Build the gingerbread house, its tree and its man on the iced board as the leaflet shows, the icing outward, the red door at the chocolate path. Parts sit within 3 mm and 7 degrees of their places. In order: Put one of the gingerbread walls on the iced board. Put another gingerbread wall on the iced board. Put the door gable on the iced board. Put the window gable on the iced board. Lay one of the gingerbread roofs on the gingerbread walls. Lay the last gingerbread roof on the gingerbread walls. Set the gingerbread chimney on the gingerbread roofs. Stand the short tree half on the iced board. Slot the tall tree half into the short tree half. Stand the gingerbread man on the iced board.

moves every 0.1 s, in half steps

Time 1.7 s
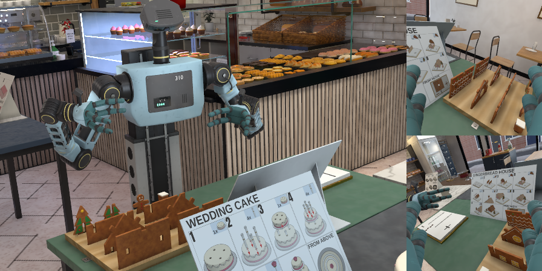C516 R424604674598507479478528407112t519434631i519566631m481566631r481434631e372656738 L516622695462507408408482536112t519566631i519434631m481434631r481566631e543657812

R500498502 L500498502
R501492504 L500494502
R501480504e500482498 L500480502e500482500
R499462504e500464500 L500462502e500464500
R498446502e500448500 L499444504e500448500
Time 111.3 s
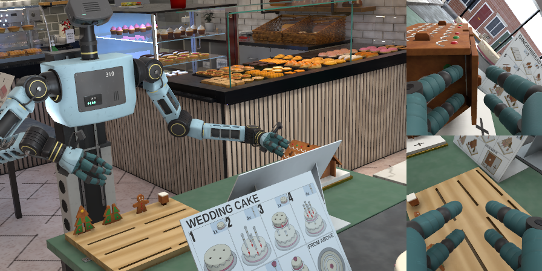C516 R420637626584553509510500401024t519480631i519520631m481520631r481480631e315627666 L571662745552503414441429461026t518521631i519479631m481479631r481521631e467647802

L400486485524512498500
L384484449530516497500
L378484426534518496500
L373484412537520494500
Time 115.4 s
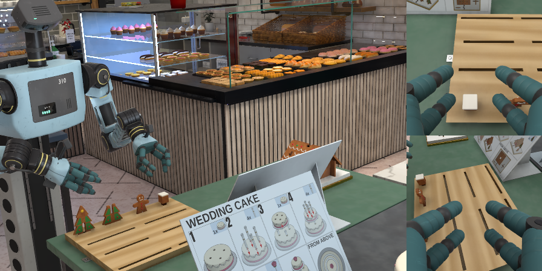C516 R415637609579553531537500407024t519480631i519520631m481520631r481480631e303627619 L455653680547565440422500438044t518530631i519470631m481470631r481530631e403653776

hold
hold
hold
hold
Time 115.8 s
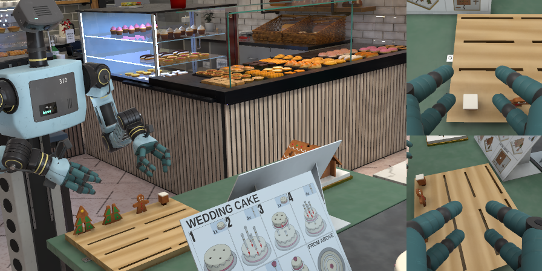C516 R414637609579553532537500407024t519480631i519520631m481520631r481480631e302627619 L455653680547565440422500438044t518530631i519470631m481470631r481530631e403653776

hold
L501528506
L503558508
L505592507
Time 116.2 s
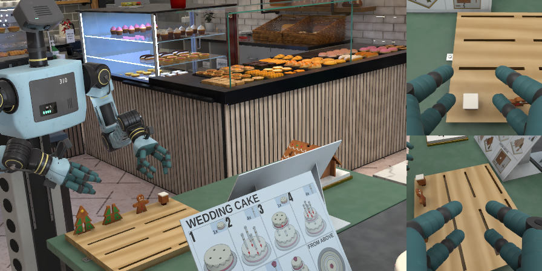C516 R414637609579553531537500407024t519480631i519520631m481520631r481480631e302627619 L455656680547565440422500438044t518530631i519470631m481470631r481530631e402653777

L509608507r500499500
L512604498t500496499i500506499m500506499r500493499e485498521
L515588491t500497500i500503500m500503500r500497500
L511560492t500495500i500507499m500507499r500493499
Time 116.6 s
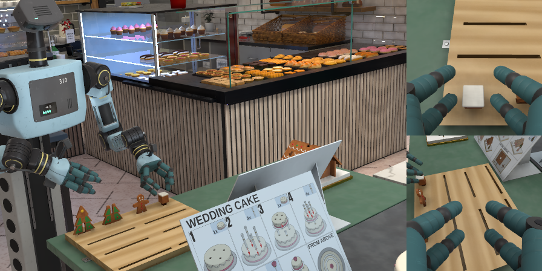C516 R414637609579553531537500407024t519480631i519520631m481520631r481480631e302627619 L457672680547565440422500438039t518528631i519473631m481473631r481526631e399653780

Lt500500501i500500501m500500501r500501500
hold
Lt500495500i500504500m500504500r500496500
Li500505500m500505500r500496500
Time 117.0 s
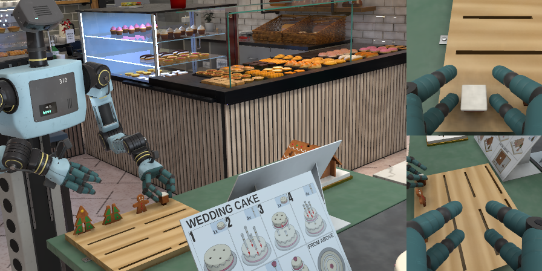C516 R414637609579553531537500407024t519480631i519520631m481520631r481480631e302627619 L458676679547565440422500438036t518526631i519474631m481474631r481526631e399653780

Lt500494500i500505500m500505500
Lt500495500i500505500m500505500r500496500
Lt500496500i500505500m500504500r500496500
Lt500499500i500501500m500501500r500500501
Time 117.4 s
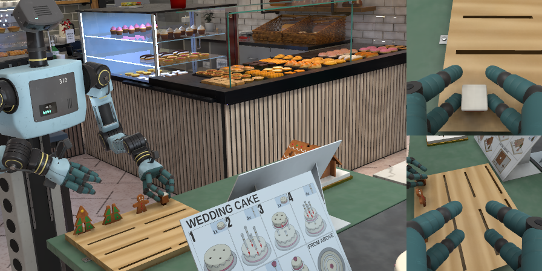C516 R414637609579553531537500407024t519480631i519520631m481520631r481480631e302627619 L458676679547565440422500438022t518519631i519480631m481480631r481521631e399653780

Lt500496498i500505498m500506498r500495498
Lt500493497i500510496m500511496r500489496
Lt500492497i500512495m500513495r500487495
Lm500513495
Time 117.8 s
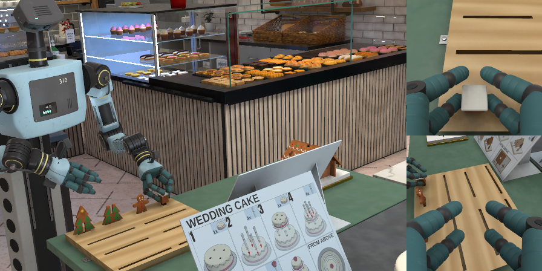C516 R414637609579553531537500407024t519480631i519520631m481520631r481480631e302627619 L458676679547565440422500438008t518513629i519489628m481482631r481519630e399653780

Li500505499m500512496
Lt500507503i500491504m500501501r500498501
hold
hold
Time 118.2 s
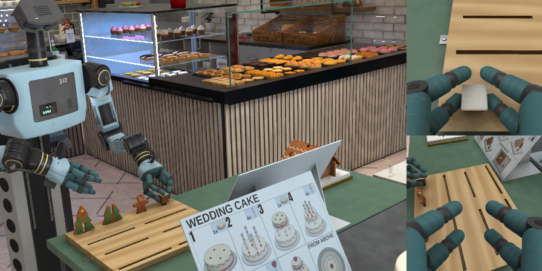C516 R414637609579553531537500407024t519480631i519520631m481520631r481480631e302627619 L458676679547565440422500438012t518516630i519487629m481480631r481520631e399653780

Lr500496501
Lm500503500r500496500
L500488502m500504499
L500466502r500496499
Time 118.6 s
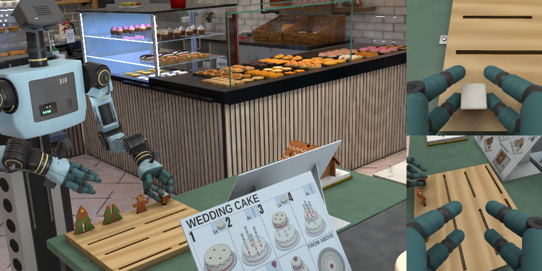C516 R414637609579553531537500407024t519480631i519520631m481520631r481480631e302627619 L458676679547565440422500438019t518518631i519483631m481480632r481519632e399653780

L503442506m500505498r500495498
L504424511
L513414530500498500500m500505498
L526408556500496500500m500506498r500495498e528490523
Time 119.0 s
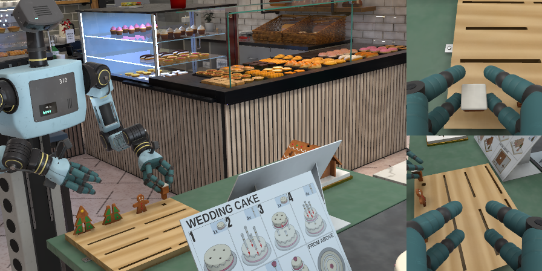C516 R414637609579553531537500407024t519480631i519520631m481520631r481480631e302627619 L459666680547565440422500438019t518518631i519483631m481480632r481519632e401653779

L538402581500494500500r500494498e535486541
L545400598498494498500
L549398605500494498500m500507498
L549396609500492498500
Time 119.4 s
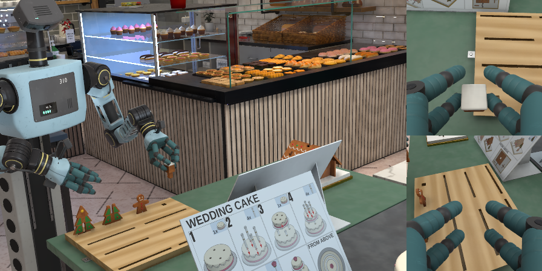C516 R415637609579553532537500407024t519480631i519520631m481520631r481480631e302627619 L465651693549564441424499436019t518518631i519483631m481481631r481519632e406650786

L552398611500492500500r500493497
L558406612500492500500m500508498
L566418614500492500500
L575430619502492500500r500493498
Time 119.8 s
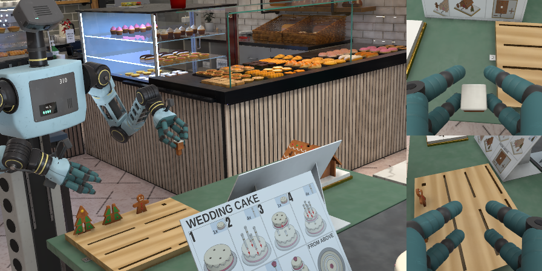C516 R414637609579553532537500407024t519480631i519520631m481520631r481480631e302627619 L473636710551565443426499433019t518518631i519483631m481481631r481519631e411647792

L584444621502490500500m500508498r500492498e525476536
L590458622500490498500m500509498
L596472621500490498500
L602484620500490498500m500509497r500491498
